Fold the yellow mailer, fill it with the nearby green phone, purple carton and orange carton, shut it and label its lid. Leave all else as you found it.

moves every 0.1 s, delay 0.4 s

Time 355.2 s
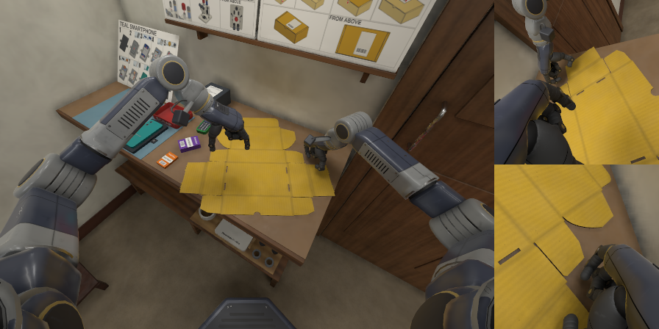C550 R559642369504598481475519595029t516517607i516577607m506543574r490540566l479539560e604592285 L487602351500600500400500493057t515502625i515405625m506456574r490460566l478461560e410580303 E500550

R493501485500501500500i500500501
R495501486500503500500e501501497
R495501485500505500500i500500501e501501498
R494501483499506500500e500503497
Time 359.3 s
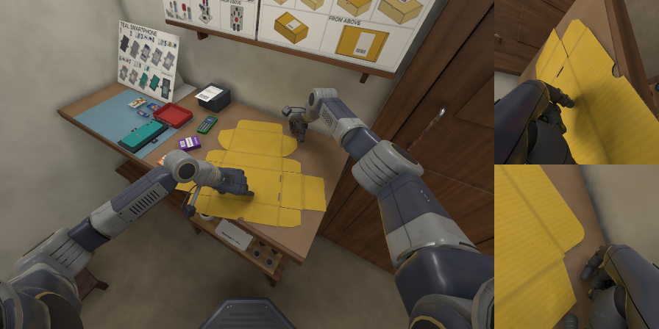C550 R549644405504598483479517596029t516516607i516577607m506543574r490540566l479539560e569581312 L490643339506592538401501513064t512507624i514400625m506456574r490460566l478461560e405609278 E500550

R497503490 Lt504482503i502516503m500500497
R497503491 Lt504487502i502511502m500500497r500500497l500500498
Lt505492501i502507501m500500497r500500497l500500498
R498503494498499500500 Lt505493501m500500497l500500498
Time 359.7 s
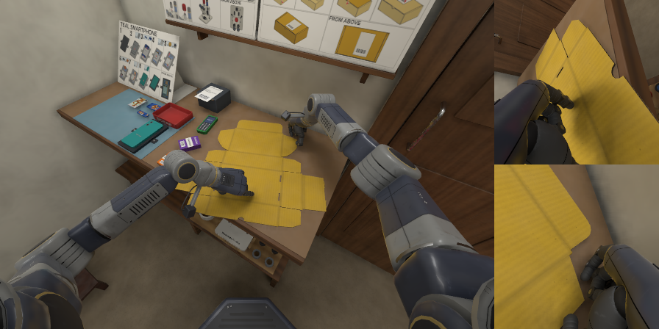C550 R548647404504599484479517596029t516516607i516577607m506543574r490540566l479539560e571583311 L491643339506592538401501513063t511507624i513401625m506456570r490460563l479461556e405609278 E500550

R498500495i501496501 Lt505495501i502505501m500500497r500499498l500499498
R498496495 Lt505496501i502503501m500499498l500499499
R498491495i501494500 Lt505498501i502502501m500499500r499498500l500499500
R498485495i501492499 Lt505499501i502501501m500500502r499499502l500499502
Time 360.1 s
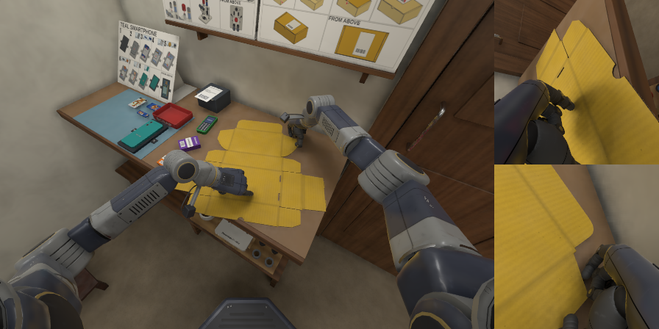C550 R547646402504599484480516597030t516516607i516581607m506543574r490540566l479539560e573584310 L490643339506592538401501514058t510503624i513403626m506456566r490460559l479461553e405609278 E500550

R497479493i502491498 Li502500500m500501504r500499503l500500503
R497475491i502490497e508489500 Lt505500501i502499500m500501504r500500503
R496476488i502489497 Lt505497501i502502501m500500503l501501502
R495477486i502488497 Lt505496501i502504501m500500501r500501500l501500500
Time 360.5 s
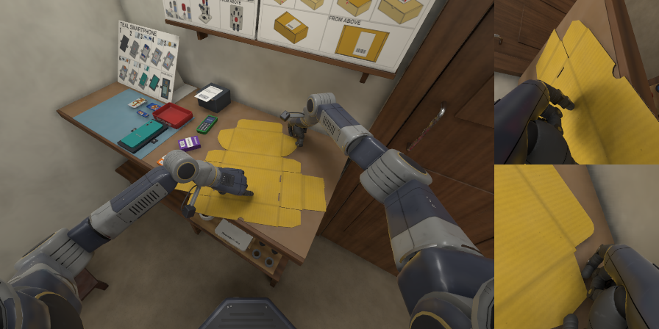C550 R547643401504599483480517596031t516516607i515583609m506543574r490540566l479539560e575583309 L490643339506592538401501514059t510503624i513403626m506455565r490459558l479460552e405609278 E500550

R494478485i502488496 Lt505495501i502505501m500500498r500500499
R493477482i502487496 Lt505490502i502510502m500500497r500499498l500499498
R492475477i502487496 Lt505489502m500500497r500499497l500500498
R495482483 Lt505491502i502508502m500500497l500500498
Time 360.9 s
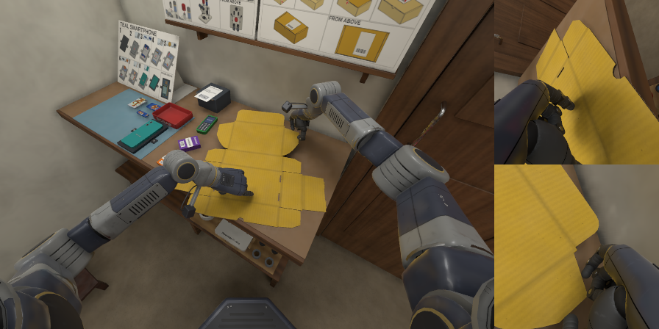C550 R547632399504599484480517597031t516516607i515582609m506543574r490540566l479539560e581579308 L490643339506592538401501514058t510503625i513404626m506456569r490459561l479460555e404609277 E500550

R504501507i501493499 Li502508501r500499497l500499498
R508520527 Lt505485502i502514502m500499498
R504532530501499500500i500499501 Lt506479502i503521502l500499499
R500532521i500504502 Lt506482502i503518502m500499499
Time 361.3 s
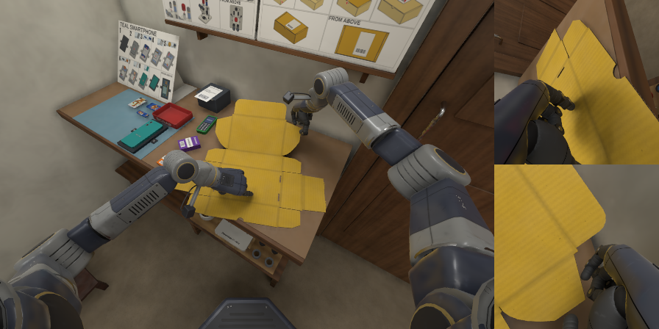C550 R545621392504599484480517597027t516516607i517574605m506543574r490540566l479539560e587577306 L490643339506592538401501514058t510503625i513404626m506456566r490458559l479460553e404609278 E500550

R500519509i499507502 Lt506487502i503513502l500500499
Ri499507501 Lt506493501i503508501m500500499
Lt506496501i502504501
R501500499501500500500 Lt506498501i502502501
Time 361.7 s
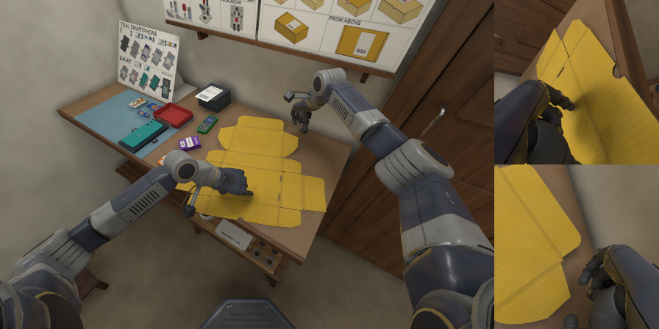C550 R547630402504599483479517596025t516516607i517569606m506543574r490540566l479539560e575577311 L491643339506592538401501513054t509500625i513406627m506455564r490457557l478458552e405609278 E500550

R501501499 Lt506500500i502500500m500500501l501500501
Lm500500502r500500501
R502505499500499499500 Lt506497501i503503501m500501503r500501502l501501502
R503515499499496495500 Lt506496501m500500501r500500501l500500501
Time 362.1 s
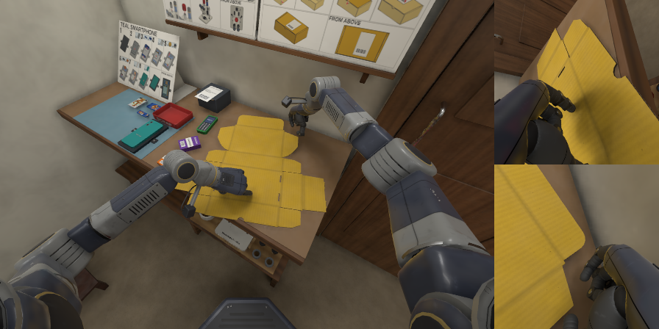C550 R547633404504599484478516596028t516516607i516577607m506543574r490540566l479539560e574578312 L491643339507592538401501513053t509499625i513407627m506455563r490457556l478458551e405609278 E500550

R504525499499493492500 Lt506499501i503502500r500500499
R504528500500492491500 Li502501500r500500499
R503523498499494493500 Lt505494501i502506500
R501513492498498497500 Lt506497501i502503501m500500499r500500499l500500499
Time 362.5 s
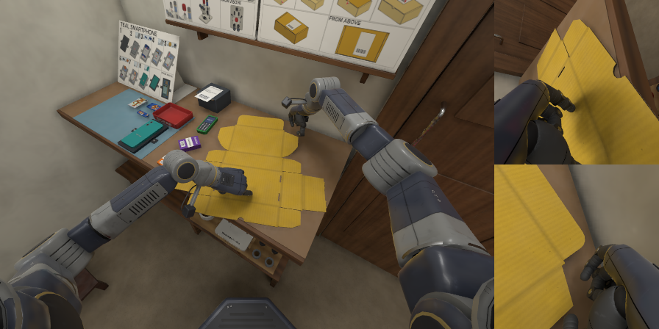C550 R547635404506599484477516596029t516516607i516577607m506543574r490540566l479539560e572578312 L491643339507592538401501514053t509499625i513407627m506456565r490458558l479459552e405609278 E500550

R499505487498501500500e506501499 Lt506499501i502501501
R498502486498502501500e509501498 Lt506501500i502499500m500500501r500500501l501500501
R498501488498501501500 Lt506503500i502498500m500501502r500500502l501501502
R500501493498501501500 Lt506502500m500501503r500501503l501501503
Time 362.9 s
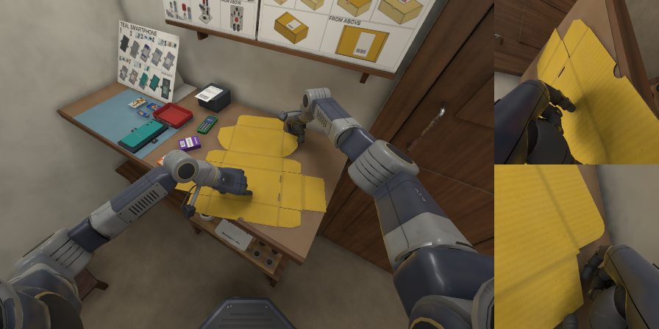C550 R549645404518597484470521593029t516516607i516577607m506543574r490540566l479539560e567581312 L491643339507592538401502513053t509499625i513407626m506455565r490458557l478459552e405609278 E500550

R500496496 Lt506503500i502497499m500501503r500501503
R498486495499501503500 Li502496499m500500503l500501502
R497476492499501504500i500498500 Lt506504500m500500503r500500502l500501502
R496470489499501505500 Li502496500m500500503r500500502
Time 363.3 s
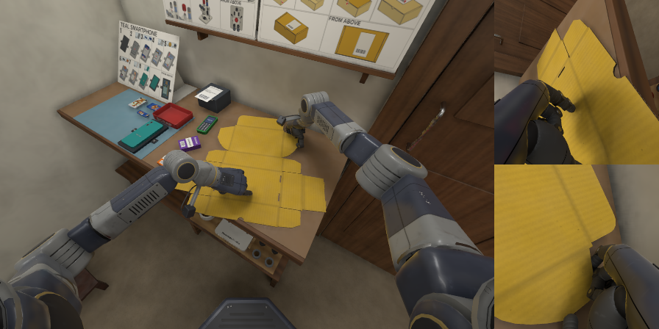C550 R548646399517597481472524593029t516516607i516578607m506544574r490540566l479539560e572581311 L491643339507592538401502514053t509500625i513407627m506456566r490458558l479459553e405609278 E500550

R496467485498500505500 Lt506504500r500501502l500500502
R495464480498498504500i501497499 Lt506504500m500500502r500501502
R495462476499495504500i501495499e519491494
R495465472500491503500e521492492 Lt506504500l501500501
